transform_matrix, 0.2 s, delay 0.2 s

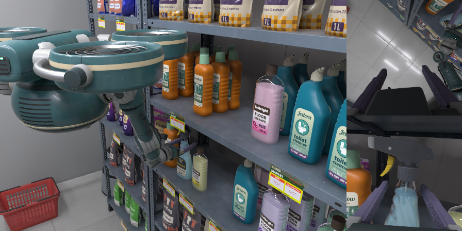R 452 -325 1021, 86 -50 0, -50 -86 1, 74. L 293 -34 1220, 0 0 -100, 0 -100 0, 80. Camera -786 -523 1647, 91 20 -36, 21 -98 0
right matrix: 0.005 -0.504 0.864 0.452 0.003 -0.864 -0.504 -0.325 1.000 0.005 -0.003 1.021; gripper: 0.074
left matrix: 1.000 0.003 0.000 0.293 0.003 -1.000 0.000 -0.034 0.000 0.000 -1.000 1.220; gripper: 0.080

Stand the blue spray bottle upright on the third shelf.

right matrix: 0.004 -0.504 0.864 0.419 0.004 -0.864 -0.504 -0.306 1.000 0.006 -0.001 1.019; gripper: 0.080
left matrix: 1.000 0.002 0.001 0.293 0.002 -1.000 0.000 -0.034 0.001 0.000 -1.000 1.220
